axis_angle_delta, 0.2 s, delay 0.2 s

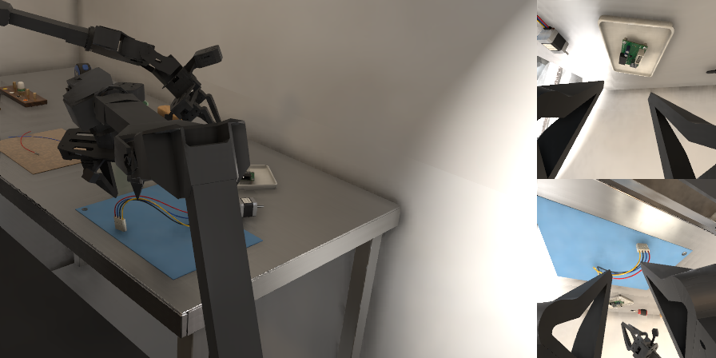R 266 33 94, 38 16 -91, -55 83 -8, 35. L 550 138 103, 50 -53 -68, 72 69 -1, 54. Camera -224 -704 520, 68 61 -41, 70 -71 9

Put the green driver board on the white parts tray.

right position: 0.0 0.0 0.0
left position: -0.3 0.2 0.5; rotation: 0.90 -0.05 -0.43 0.1
